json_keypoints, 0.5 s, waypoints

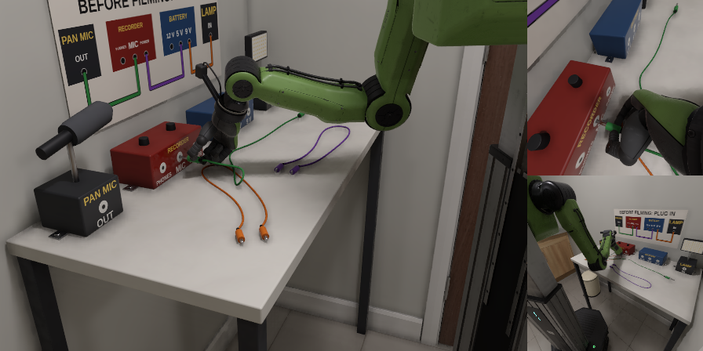R 483 -293 26, 66 25 -71, -28 -80 -54, 3, tips 19 33 106, 18 58 108, 6 45 63, -10 42 57. Base. Camera 367 653 419, -3 -91 -41, -100 4 -2
{"arm": {"points": [404.6, -323.6, 111.2, 486.4, -284.1, 32.0, 480.0, -302.4, 19.6], "thumb": [18.8, 33.4, 106.4], "index": [18.4, 57.9, 107.7], "middle": [6.4, 44.9, 62.9], "ring": [-10.0, 42.5, 56.7]}, "base": [0.0, 0.0, 0.000]}

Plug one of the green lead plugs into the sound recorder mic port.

{"arm": {"points": [410.5, -327.0, 111.0, 492.2, -287.8, 31.7, 486.7, -303.6, 20.7], "thumb": [19.8, 44.4, 101.4], "index": [20.4, 47.9, 101.7], "middle": [6.4, 44.7, 63.2], "ring": [-10.0, 42.5, 56.8]}}
